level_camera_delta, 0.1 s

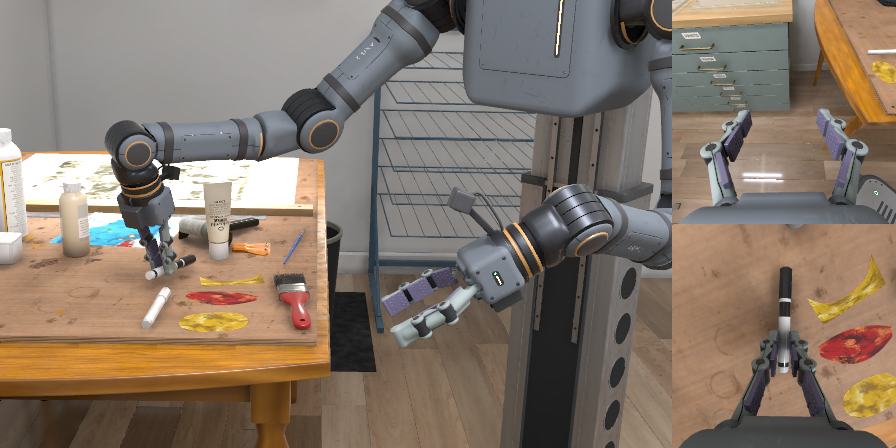R -286 483 1382, 13 94 30, 93 0 -38, 13. L 78 378 905, -86 51 -6, -5 4 100, 85. Camera 524, 1 28 96, 100 -2 0

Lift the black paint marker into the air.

R501492496497524499497 L480498518501512500493
